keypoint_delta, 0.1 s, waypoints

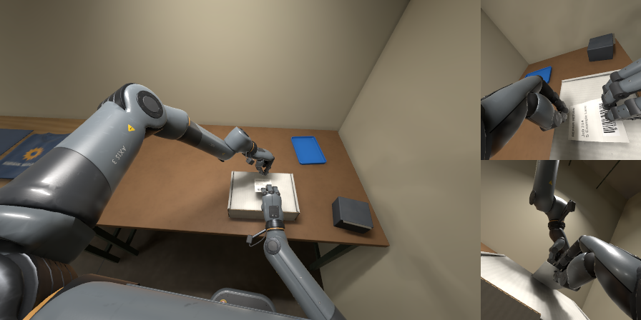R 99 608 367, -1 50 87, -1 -87 50, 0, tips 17 36 123, 24 49 124, 6 49 125, -13 48 121. L 106 609 462, 7 98 -18, -91 -1 -41, 0, tips 14 -38 122, 24 -47 124, 6 -44 69, -13 -42 61. Base. Head 9 49. Camera 746, 0 75 66, 100 0 0

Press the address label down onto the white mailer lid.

R500501499501513492501514494t501507498i500495498m500496498r500500500 L498506495501500500501500500t502498500i500497500m500500499r500500500 B500500500 E503500
